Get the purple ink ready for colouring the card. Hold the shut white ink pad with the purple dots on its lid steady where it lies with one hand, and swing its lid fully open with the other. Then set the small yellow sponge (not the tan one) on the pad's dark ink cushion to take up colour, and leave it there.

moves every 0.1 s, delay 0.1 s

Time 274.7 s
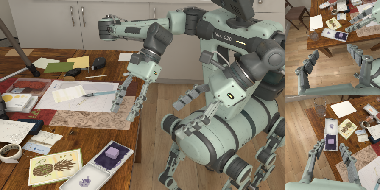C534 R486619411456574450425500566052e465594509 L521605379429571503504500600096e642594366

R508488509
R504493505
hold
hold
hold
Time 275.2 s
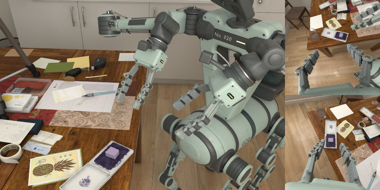C534 R488614414455573449425500566052e465593510 L520605379429571503504500600096e642594366

hold
hold
hold
hold
hold
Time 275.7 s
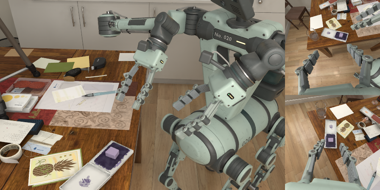C534 R488614414455573449425500566052e465593510 L520605379429571503504500600096e642594366

hold
hold
hold
hold
hold
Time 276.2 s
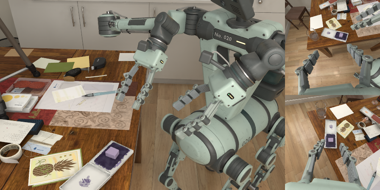C534 R488614414455573449425500566052e465593510 L520605379429571503504500600096e642594366

done
